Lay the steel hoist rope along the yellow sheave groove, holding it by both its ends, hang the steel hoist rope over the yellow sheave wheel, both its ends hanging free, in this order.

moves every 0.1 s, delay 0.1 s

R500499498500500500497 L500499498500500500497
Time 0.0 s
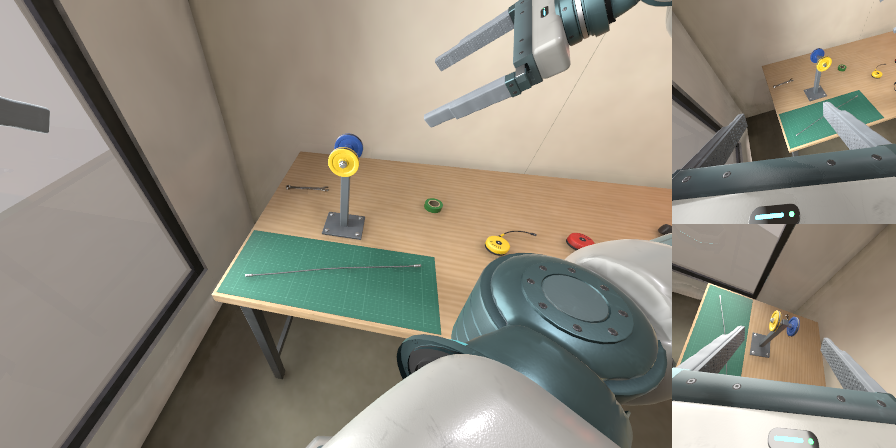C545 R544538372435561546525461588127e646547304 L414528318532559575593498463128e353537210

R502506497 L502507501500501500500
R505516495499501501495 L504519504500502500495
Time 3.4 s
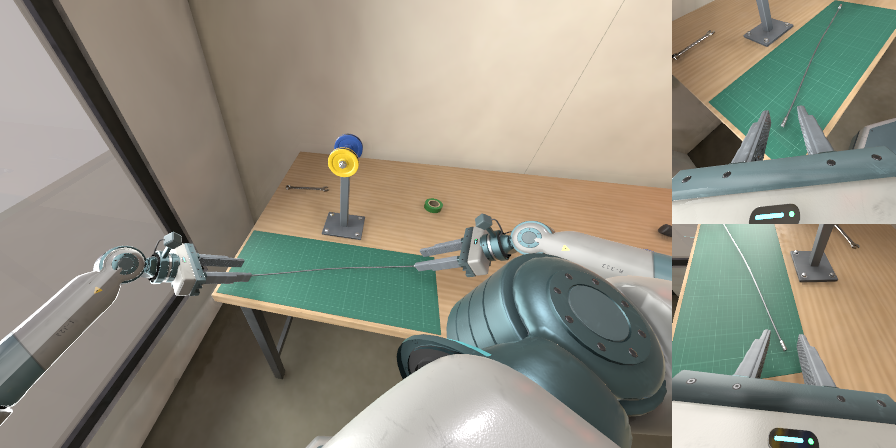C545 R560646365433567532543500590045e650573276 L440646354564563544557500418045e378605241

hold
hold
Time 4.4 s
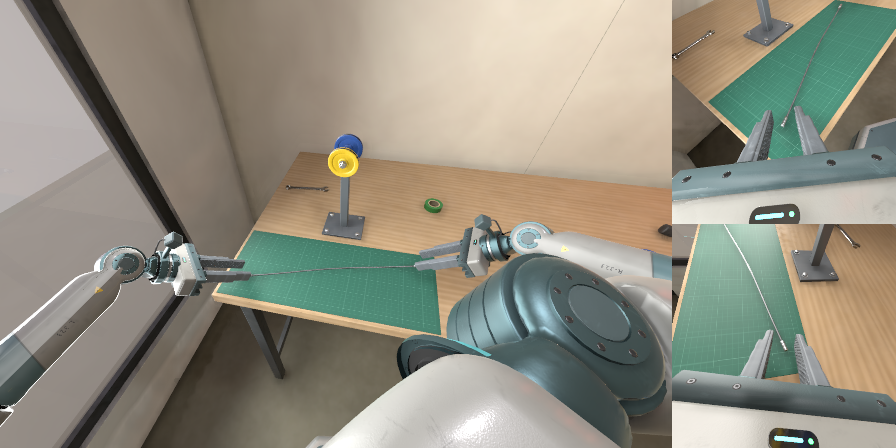C545 R559647365433567532544500590036e649573277 L441647354564563544557500418036e378605242

R498505500 L503506500
R498505500 L503505500
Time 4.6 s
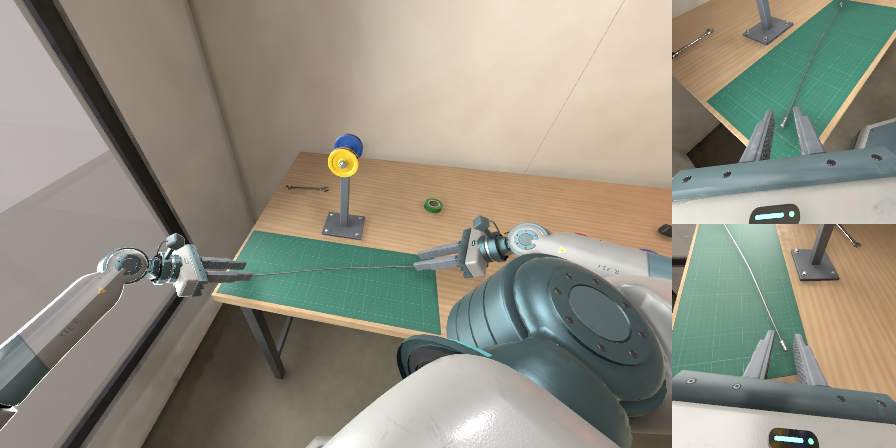C545 R559648365433567532543500590032e649574278 L441648355564563544557500418032e379606242

R498505500 L503505500
R497505500e498506506 L503505500
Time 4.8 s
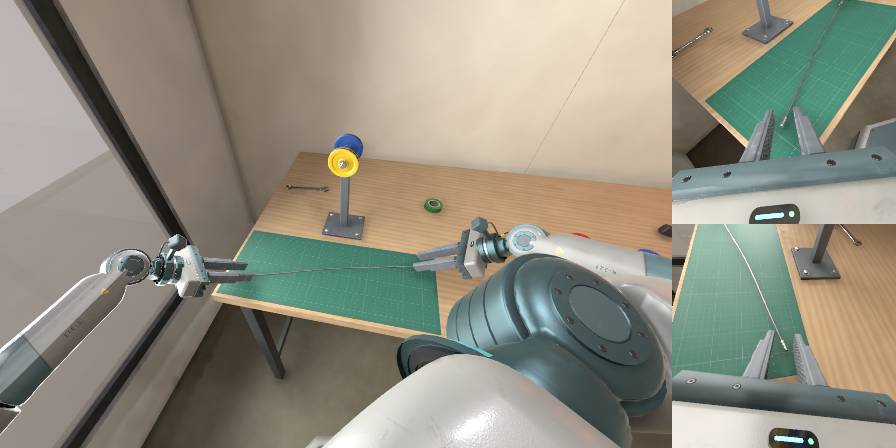C545 R559649365433567532543500590032e649574278 L442649355564563544557500418032e379606242

R497505500e499505504 L503506501
R498505500e498506505 L502506501
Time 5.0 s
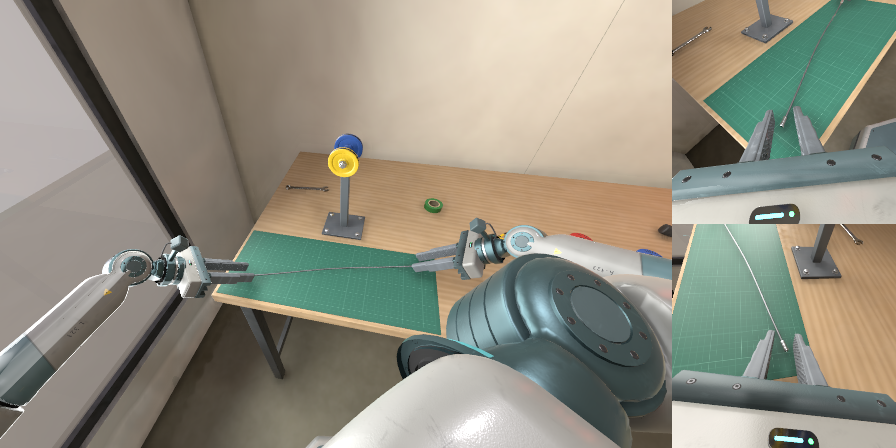C545 R558651366433567532543500590032e649575279 L442651355564563544557500418032e380607242

R498505500 L502505501
R498506501 L502505501
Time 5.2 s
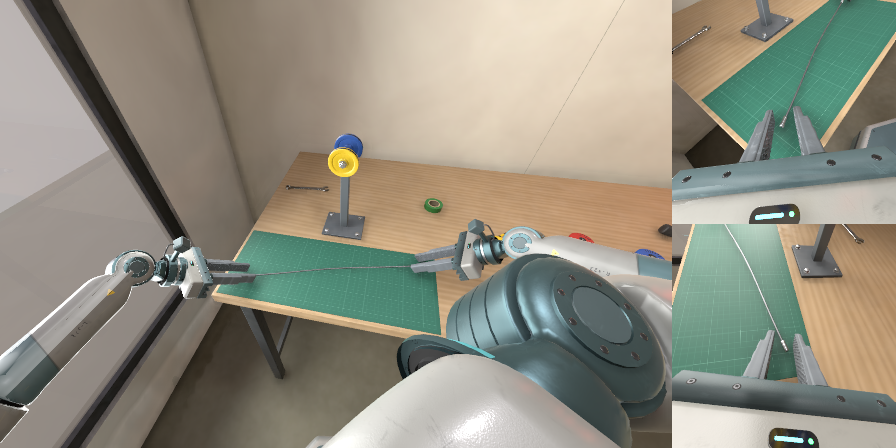C545 R558652366433567532543500590032e649576279 L442652356564563544557499418032e381607243

R498505501 L503505501
R498506501 L502505501
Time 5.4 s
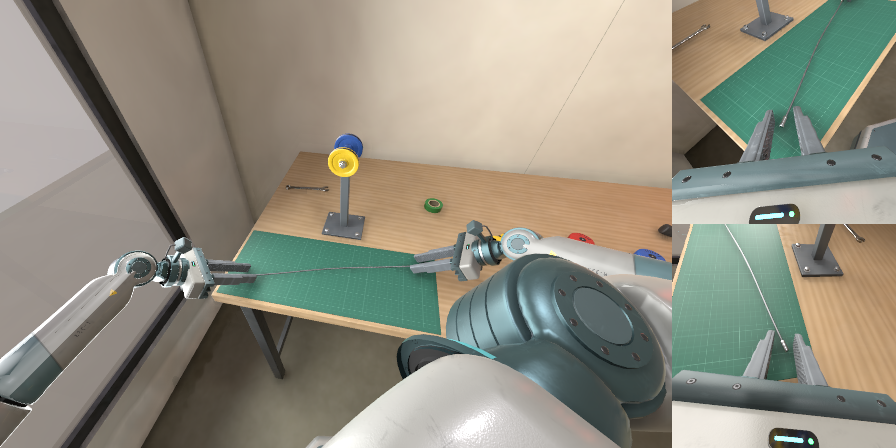C545 R557653366433567532543500590032e649576280 L443652356564563544557500418032e381608243

R500499499 L500499499
hold
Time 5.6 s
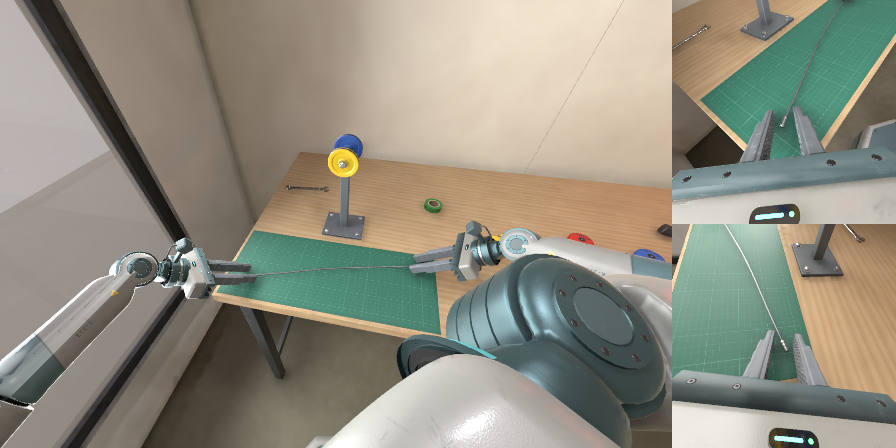C545 R557653367433567532543500590032e649577281 L443652356564563544557500418032e381608244

hold
hold
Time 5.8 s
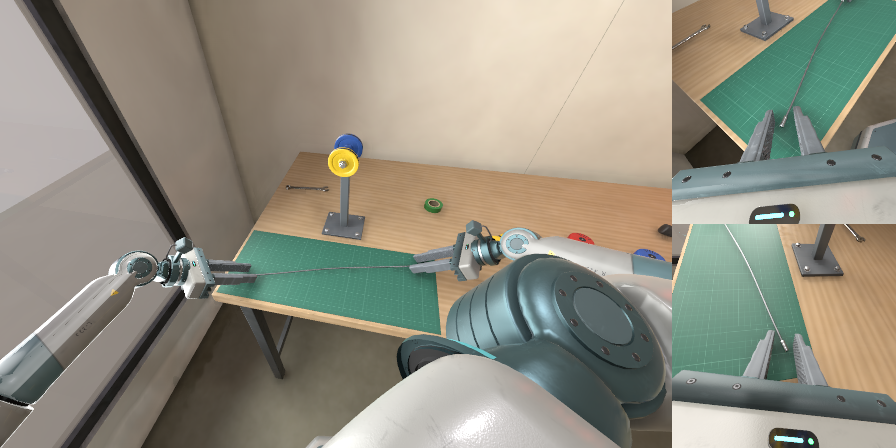C545 R557652366433567532543500590032e649576280 L443652356564563544557500418032e381608243

L500499498
hold
R500499498500500500468 L500499498500500500467
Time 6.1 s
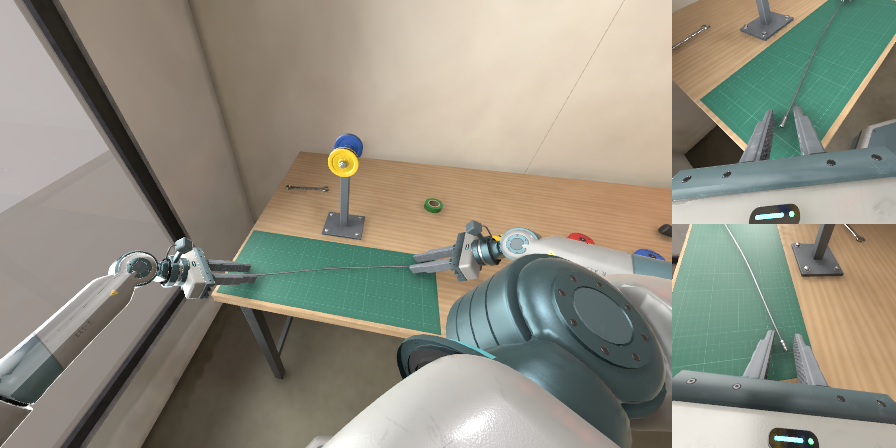C545 R557652366433567532543500590032e649576280 L443652356564563544557500418032e381608243

hold
hold
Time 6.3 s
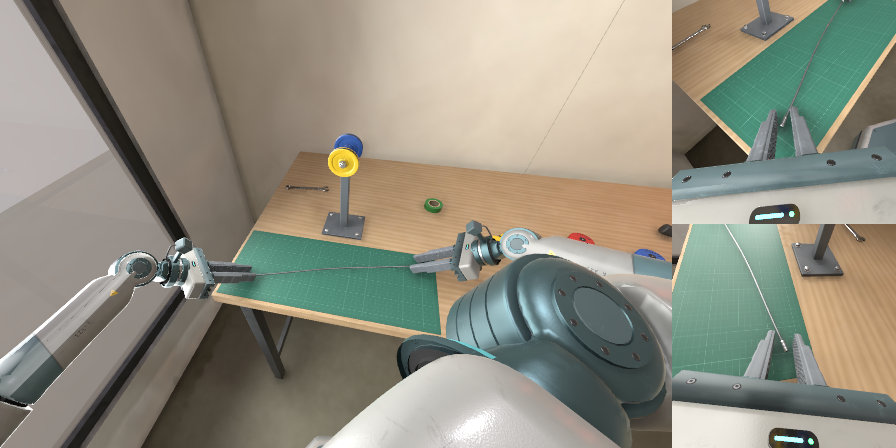C545 R557652366433567532544500590006e649576280 L443652356564563544557500418006e381608243

hold
hold
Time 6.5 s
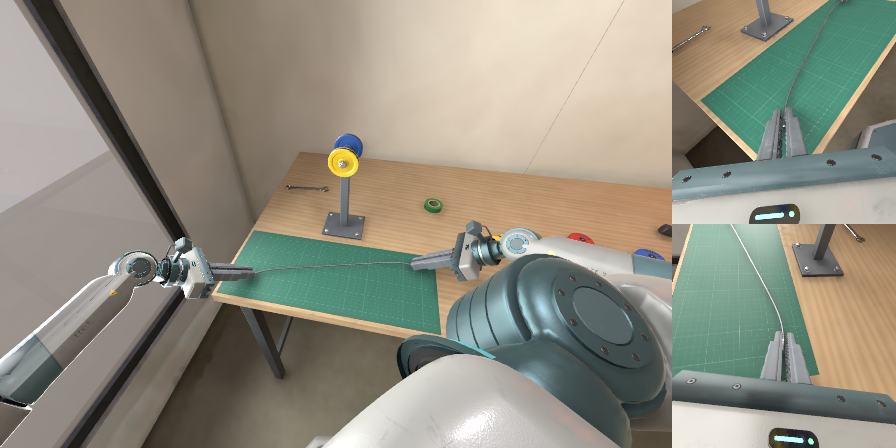C545 R557652366433567532543500590007e649576280 L443652356564563544557500418006e381608243

hold
R500487499 L500488500
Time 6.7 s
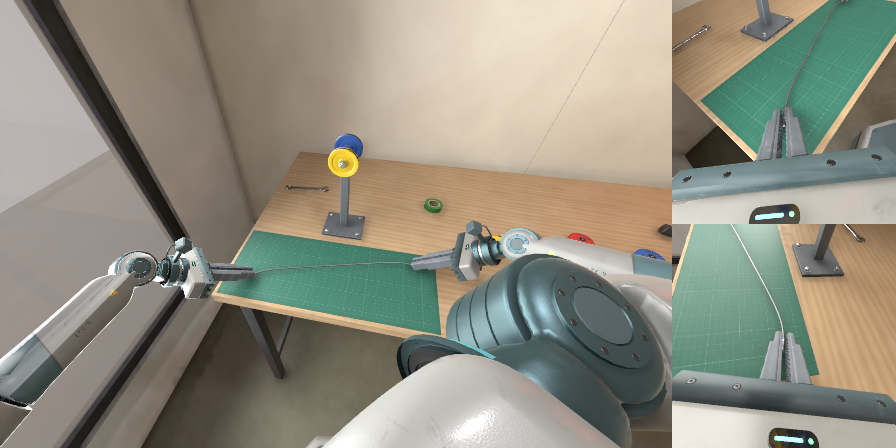C545 R557652366433567532543500590007e649576280 L443652356564563544557500418006e381608243

R500473499 L500474501500500501500
R500456498502500498500e504479493 L501456505503500502500
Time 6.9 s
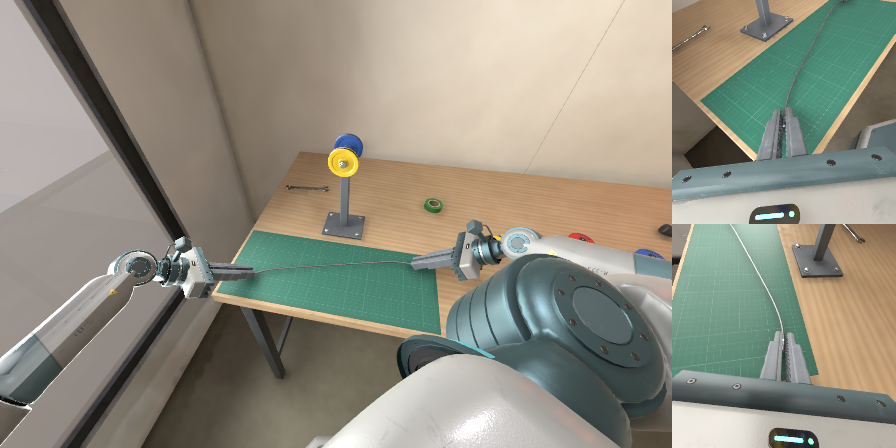C545 R557649366433567532544500590007e649574280 L443649356564563544557500418006e380606243

R500446497505500497500 L501446508505501504500
R500439497507501496500 L502439511507502505500
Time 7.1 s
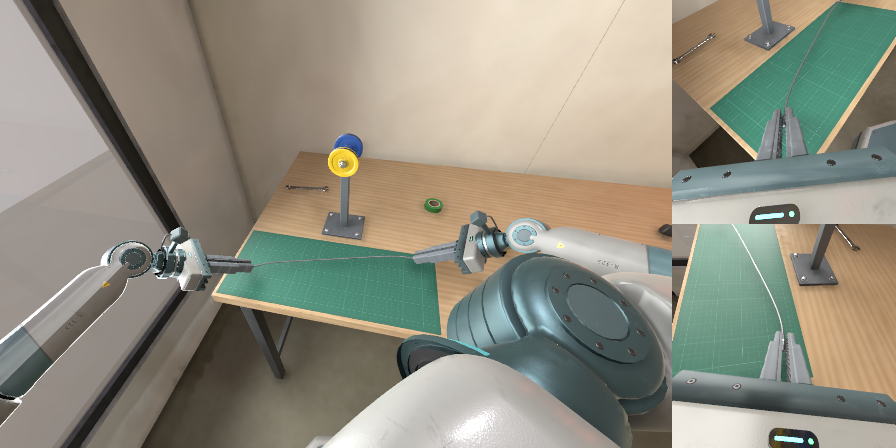C545 R557640366435568533543498590007e650569278 L443640357563563545557503418006e378601244

R500437498507501496500e503474486 L503436513507502506500
R500436500507501496500 L504435514507501506500
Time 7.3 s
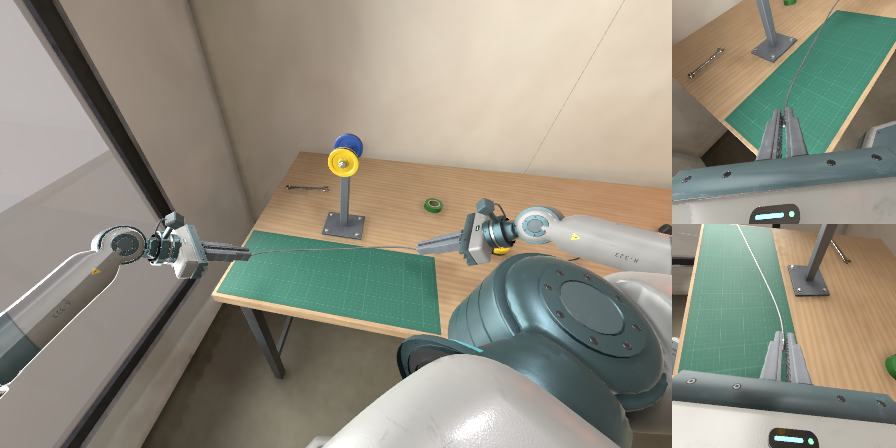C545 R557630366437568537544493590007e651564275 L444630360561563547555508417006e377596247

R500436502507500497500 L504435515507501506500
R501436503507500497500e501481492 L504436516507501505500
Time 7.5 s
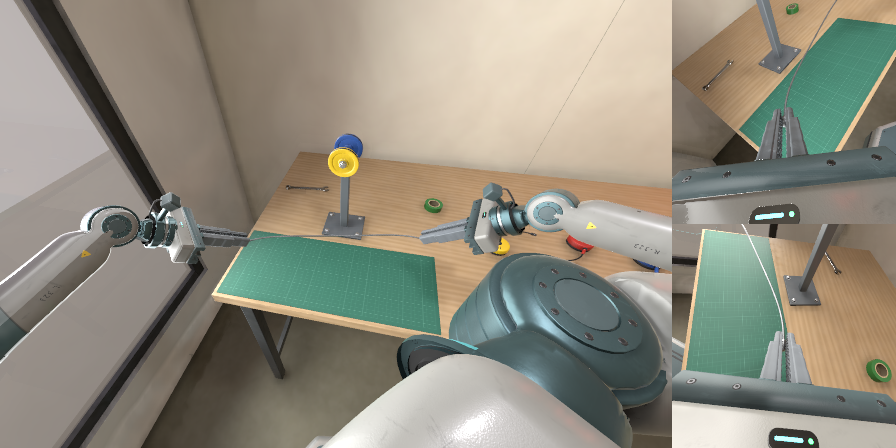C545 R557619366439568539544488589007e651560273 L444619363559564549555514417006e376589250

R501436503507501497500e500482495 L504436516507502505500
R501436504507501496500 L505436517507502505500
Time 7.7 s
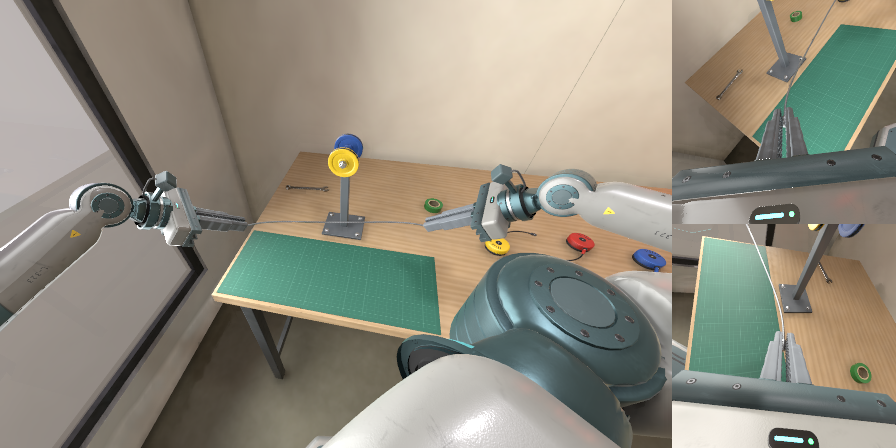C545 R558608367440568542544484588007e651556272 L445608366558564551553519417006e376582253

R501436505507501496500 L505436518507501506500
R501436506507500496500e500483504 L505437520507501506500
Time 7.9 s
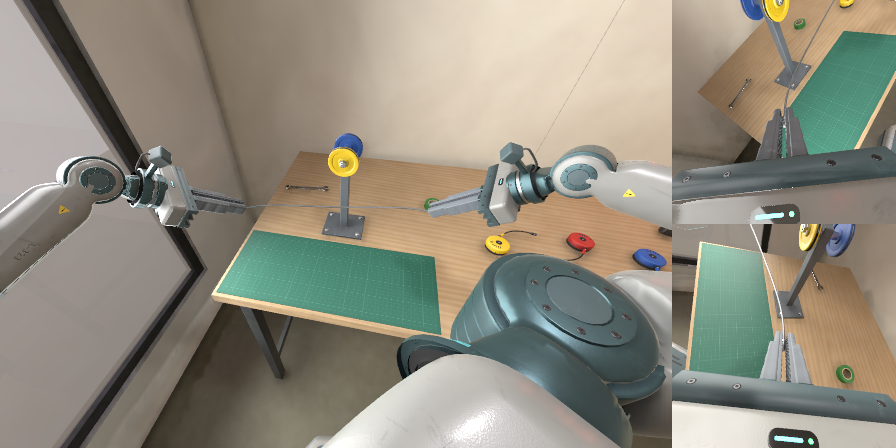C545 R558597368443568545544479587007e651552272 L446597369556564553551524417006e377575257

R501437507507500496500e500485507 L505437522508501506500
R501438508508500496500e499486510 L506438524508502506500
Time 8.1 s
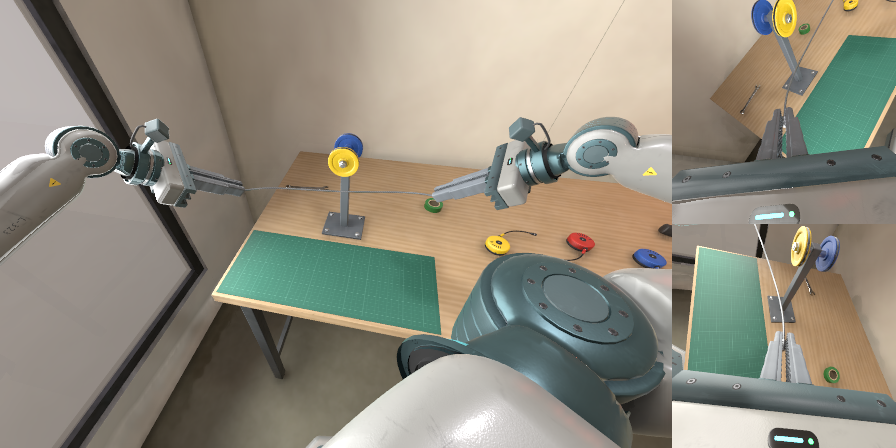C545 R558587369444568548543474586007e651549272 L446586373554563555550529418006e378568261

R500440510509501496500 L507440526509502507500
R500443511510501495500 L508443529510502508500
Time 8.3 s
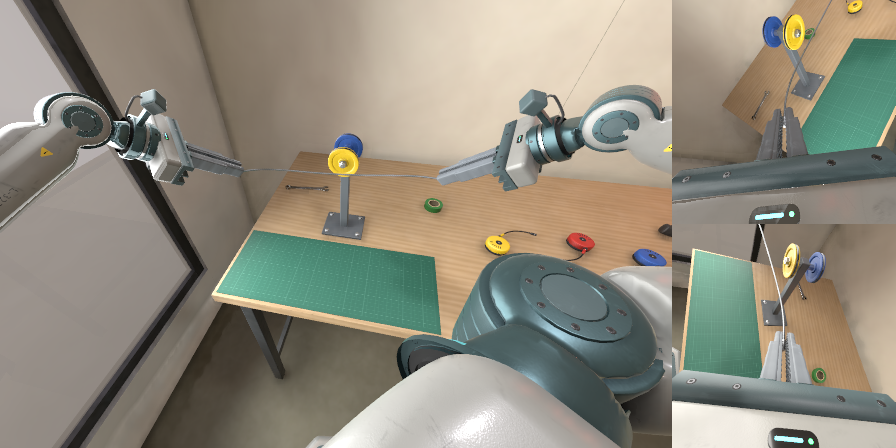C545 R558576371447567551543469585007e651546274 L447576378553563557547535419006e381561264

R500449512510501495500 L509450531511501509500
R501464513510500494500 L509464528510501509500
